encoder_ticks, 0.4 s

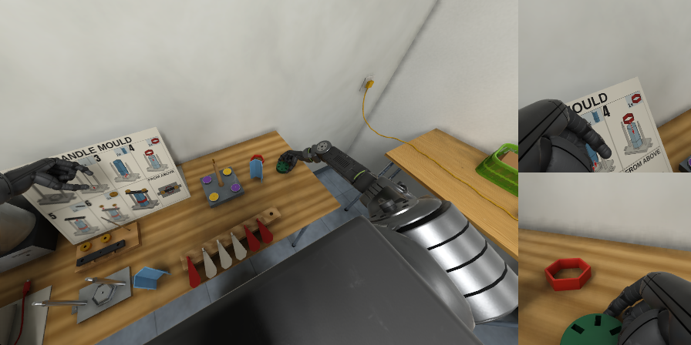R joints 15 47 -18 62 106 -48 -25, 514 -368 19, -1 64 -76, 100 2 0, 36, tips 13 5 104, 13 71 105, 5 36 59, -8 34 53, -17 33 47. L joints 44 65 -37 103 94 -54 22, 536 242 293, -6 -57 -82, -98 21 -7, 16, tips 13 -19 105, 13 -60 106, 5 -36 62, -9 -33 56, -18 -33 50. Torso joints 793. Base. Head -27 54. Camera 119 -34 654, 53 -27 -81, -46 -89 0
2214,2580,1839,2756,3255,1496,1765,36,13,5,104,13,71,105,5,36,59,-8,34,53,-17,33,47,2551,2790,1625,3224,3114,1435,2303,16,13,-19,105,13,-60,106,5,-36,62,-9,-33,56,-18,-33,50,793,0,0,2048,1735,2657

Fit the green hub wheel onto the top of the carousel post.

2195,2621,1839,2838,3244,1509,1838,21,13,16,104,13,60,104,5,36,55,-8,34,50,-17,33,44,2551,2791,1626,3225,3114,1436,2303,16,14,-19,105,12,-59,106,5,-36,62,-9,-33,56,-18,-32,50,793,0,0,2048,1736,2657
